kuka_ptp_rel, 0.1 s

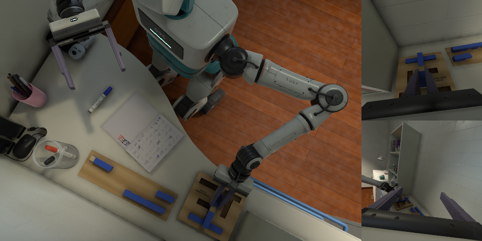R joints 67 21 -18 129 -106 74 16, 396 22 433, 39 92 -9, 92 -39 7, 128. L joints 75 114 -87 127 -124 42 48, 412 536 67, 68 20 -71, 29 -96 0, 21. Torso joints 212. Base. Camera 429 350 1104, -14 -12 -98, -69 72 1

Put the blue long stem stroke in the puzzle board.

L: PTP_REL {A1 -0.03, A2 0.00, A3 -0.26, A4 0.02, A5 -0.34, A6 -0.19, A7 0.25}
L: GRIP(0.0)
